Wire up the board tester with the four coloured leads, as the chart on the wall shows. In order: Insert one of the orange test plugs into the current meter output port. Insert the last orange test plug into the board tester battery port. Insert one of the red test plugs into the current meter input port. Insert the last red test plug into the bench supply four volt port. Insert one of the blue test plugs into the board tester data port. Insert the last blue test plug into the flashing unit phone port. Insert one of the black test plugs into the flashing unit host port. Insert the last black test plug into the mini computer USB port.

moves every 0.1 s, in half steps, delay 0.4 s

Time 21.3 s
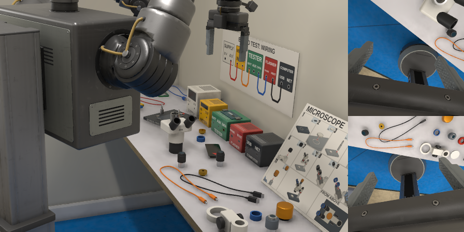C519 R542575600500600500571500430110e526483535 L478618680500600500571500430110e420528671

hold
R500502500
R497510503500506503500
R496526507505514507500
R495542514506522511500e557530502
R495556517508530515500e574546504
R497566519508540518500e587560502
R497574519507548522500e595574498
R498578517507554525500e600588492
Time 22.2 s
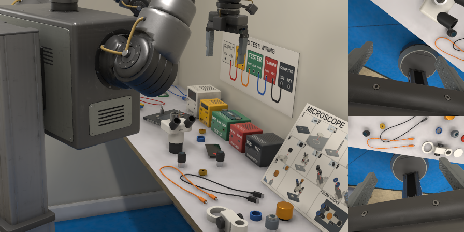C519 R541580602495600503564505423110e533486536 L478618680500600500571500430110e420528671

R502580513507562525500e602600484
R509580505504568525500e598610477
R518578497500570524500e589614469
R526576491499570523500e577614461
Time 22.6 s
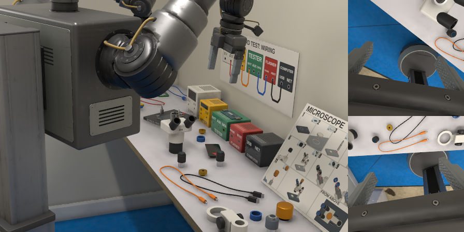C519 R540594605484598510537516409110e552502536 L478618680500600500571500430110e420528671

R530572484497568521500e564608455
R533566478494562519500e552600453
R535558475494556516500e540586455
R532548475495546512500e529568459
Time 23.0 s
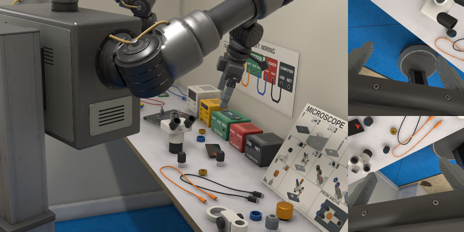C519 R543611606475594523485519403110e572526530 L478618680500600500571500430110e420528671

R526538477496536507500e518550468
R516524485496522504500e511532478
R507512493499512501500
R501502499
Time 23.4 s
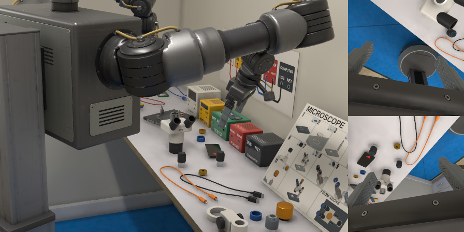C519 R551625601474592531441511420110e581545520 L478618680500600500571500430110e420528671

R499500499500500500500
hold
R500498500
L501500490500510500460
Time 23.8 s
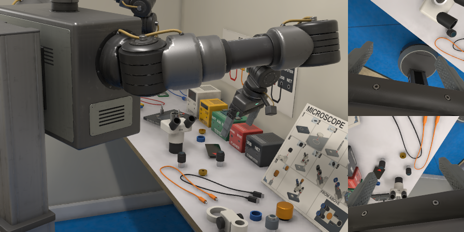C519 R554630599477591533430508429110e582549517 L478618680500600500571500430110e420528671

L500500476499526499460
L507508456499542499460
L519520434497552497460
L530534415497558497460
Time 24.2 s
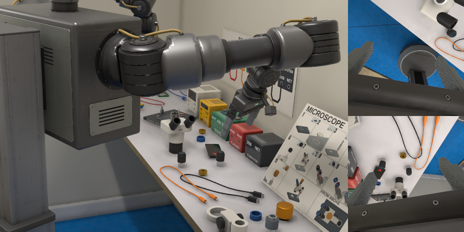C519 R554629599476591533430507429110e582549517 L478618679500600500569500428110e420528671

L538542406498560496460e547510489
L542546398498560496473
L542548401498558496500
L543550400498556496500
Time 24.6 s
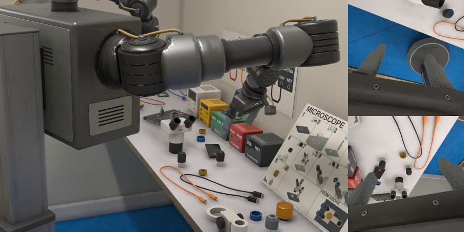C519 R553629599476591533430507429110e582549517 L482622666501600498539498408056e424529670

L545550404498554496500e577528470
L548552404498552496500e581530462
L549554402498552496500e582538458
L548554404498550496500e581538451
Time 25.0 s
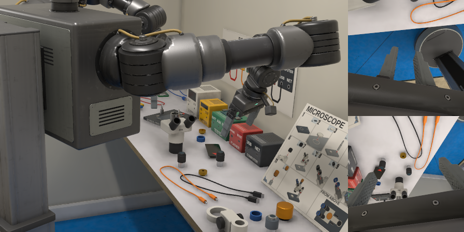C519 R554629599476591533430507429110e582549517 L491632645503600496496497400029e438534666

L548554406500548494500
L550556408500546494500
L552558408500546494500
L555560410500544494500e572544425
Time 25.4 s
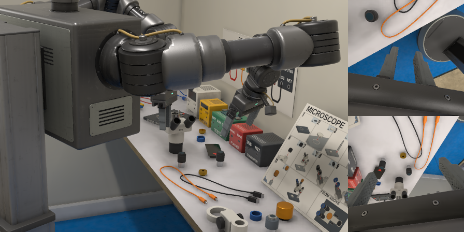C519 R554629599476591533430507429110e582549517 L502644624503600494458496410029e456541657

L556562413500542494500
L557560420500534494500
Re501500499 L555558431500522497500e541570435
L550550453500512497500e525568450
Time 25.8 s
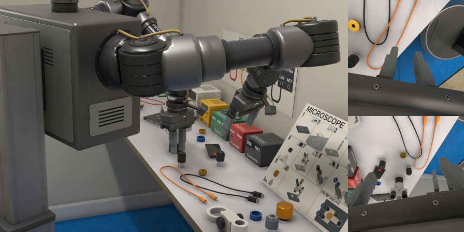C519 R554629599476591533430507429110e582549517 L513657604505600492429498429029e473551643

L541542475e516560464
L528530490e506542478
L511514496e502524491
hold
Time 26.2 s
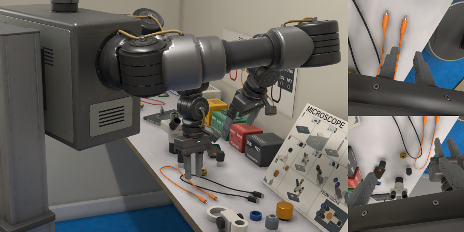C519 R554629598476591533430507429110e582549517 L525669589505599491417499444029e482565628

hold
hold
hold
L501522499500500500495e498522496
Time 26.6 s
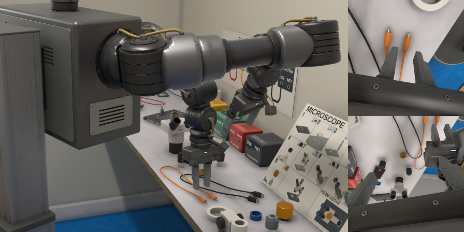C519 R554629599476591533430507429110e582549517 L529673588506599491417500444029e483571625

L503542497e498548490
L501546496e496550489
L501538496
L501524496
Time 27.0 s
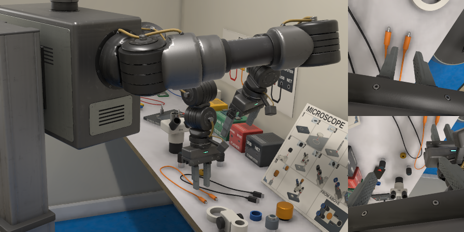C519 R554629599476591533430507429110e582549517 L529675588506599491417500444029e483572625

L501508499500500500476
L500502500
hold
hold
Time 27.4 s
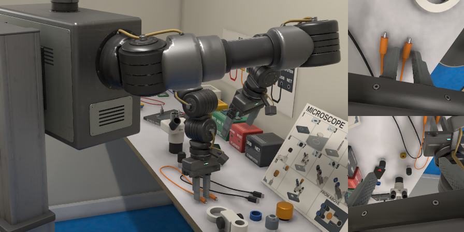C519 R554629599476591533430507429110e582549517 L530683587506599491417500444017e483581622

R500500500500500500460 L499496501
R500500500500500500460 L499476501
R500500500500500500460 L499452501
R497500500500500500460 L497432503500498500500
R497500500500500500460 L496418510497496500500
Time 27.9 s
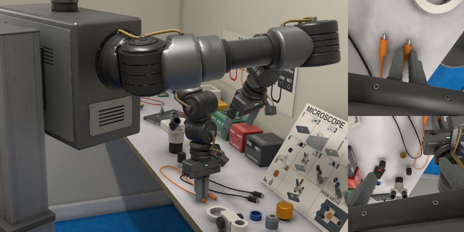C519 R554629599476591533430507429110e582549517 L530683587506599491417500444011e483581622

R496508499499500499465 L494402519486488498500e474438563
R493518499494502498500 L489396528474480496500e454440588
R490536499491504495500 L485396538467474495500
R489550501485506492500 L482398545460468497500
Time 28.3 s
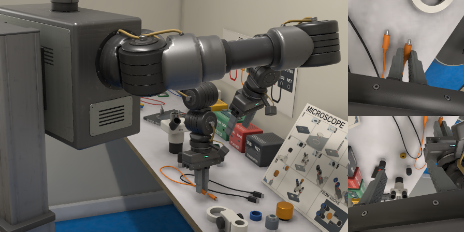C519 R553630599476591533430507429057e582549517 L529672587506599491418500443011e482572628

R489564501478508489500 L480402549457468500500
R490574499474512485500 L479406551456468501500
R490580496469514481500 L478406555455470503500
R488582495468514479500 L477406557456472504500
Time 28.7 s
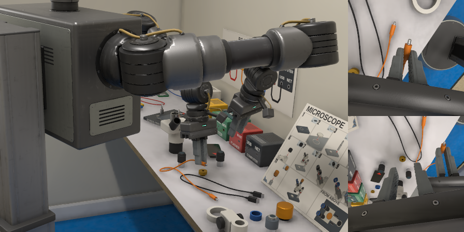C519 R552635598479593529429506430029e581552523 L527650594512596474428491432011e468561648

R481582494469514478500 L478406558458474505500e414490552
R472580489473514479500 L478406558459476507500
R462570485481510486500 L479410554466482508500
R456556483490506491500 L480420547475488507500
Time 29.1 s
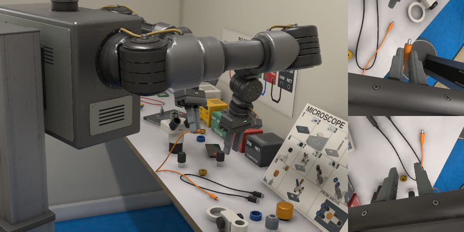C519 R550652598492599510423500436029e572558542 L522629605521584449445467423011e448560665

R458542481 L488436535486494504500
R465528485 L492452525494498500500
R478514491 L497474513
L499490504
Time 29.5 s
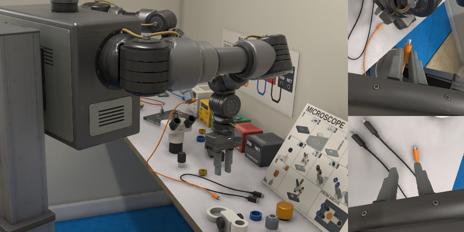C519 R543668596505600492418500443029e562568555 L517609618526569432459444428011e434557672

R500500500
hold
hold
hold
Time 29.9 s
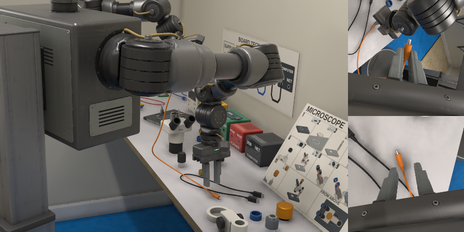C519 R537673593506599491417500444029e561572556 L516601622528566430461441429011e432554673

hold
hold
hold
hold
